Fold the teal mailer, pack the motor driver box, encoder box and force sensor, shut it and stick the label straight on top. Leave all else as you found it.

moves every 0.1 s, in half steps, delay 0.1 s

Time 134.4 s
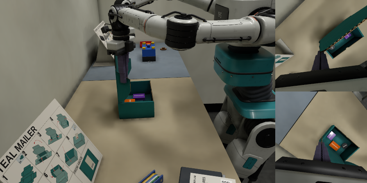C525 R481593542500600500547500411002e540512588 L483593478499600500543501590002e530534420

R512504477497570508500 L511504526501430508500
R524512485496546526500 L522512519503454525500
R534520493496528539500 L534518511502472539500
R536526497495514544500e537468549 L536524506502484543500
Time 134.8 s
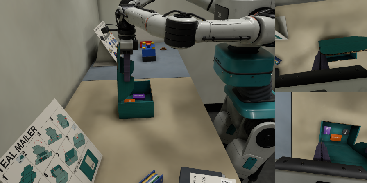C525 R484594538490600500499500400002e543506588 L486594483490600499494500600002e530533419

R533530501498506545500e529476535 L534530502500494544500
R536532502497502543500 L535532500498498545500
R532524499498500534500 L531524501500500535500
R519512498 L515512500501500517500
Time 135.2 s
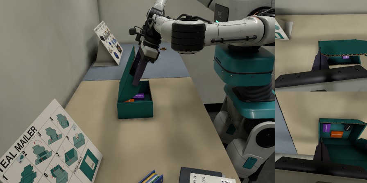C525 R492600537456590499493496400002e550500596 L494600484456590498488496599002e533535411

hold
R499502498499500498500
hold
hold
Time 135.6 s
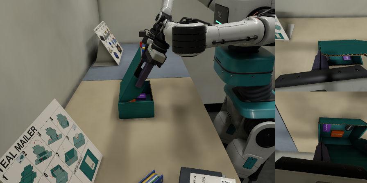C525 R494601537450586499493495400002e550499596 L496601484450587499488495599002e533536411

R499500498499500498528
hold
hold
hold
hold
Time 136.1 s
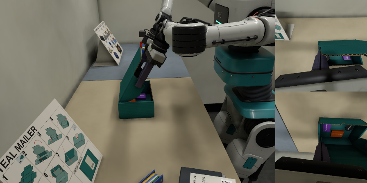C525 R494601537450586499493495400010e550500596 L496601484450587499488495599002e533536411

hold
R506486508
R521458523e531506554
R531446539491500495500e549534599
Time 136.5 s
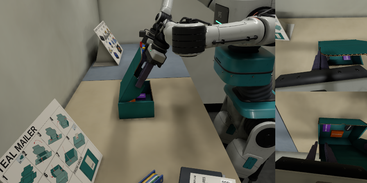C525 R495600538450587499493495400030e551499597 L496601484450587499489495599002e533536411

R525466557476502485500e567564625
R517488554456504471500
R515498528439506462500
R514494507428506456500 L503506501499502507500
